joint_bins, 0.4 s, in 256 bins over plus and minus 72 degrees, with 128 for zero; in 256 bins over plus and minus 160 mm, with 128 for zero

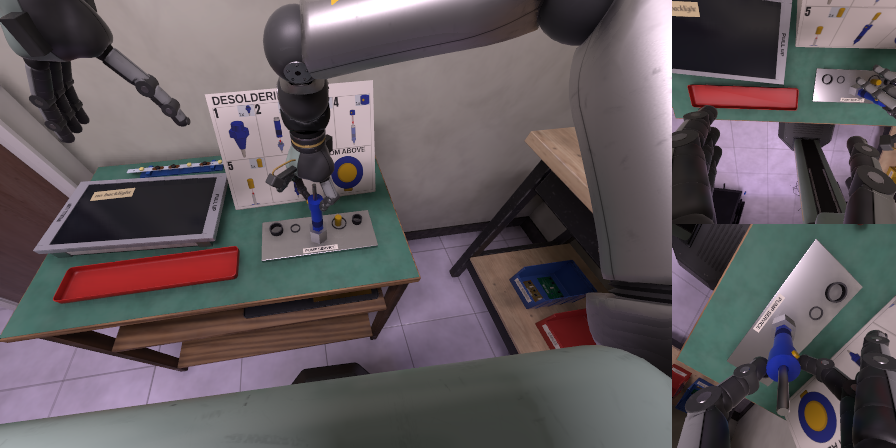R joints 119 9 -111 97 -70 26 132, 501 -4 159, 0 0 -100, 71 71 0, 28, tips 0 -25 144, 23 86 142, 0 21 146, -23 83 143. L joints 156 29 -137 96 -81 52 -132, 498 257 371, 0 0 -100, 0 -100 0, 126, tips 0 76 145, 23 -74 147, 0 -74 147, -23 -74 147. Torso joints 644. Camera 127 -7 581, 58 -7 -81, -11 -99 0

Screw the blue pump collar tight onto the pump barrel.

128 128 128 128 128 128 127 61 128 120 130 128 127 129 128 140 131 128 125 131 128 128 128 128 128 128 128 255 128 128 128 128 128 128 128 128 128 128 128 128 128
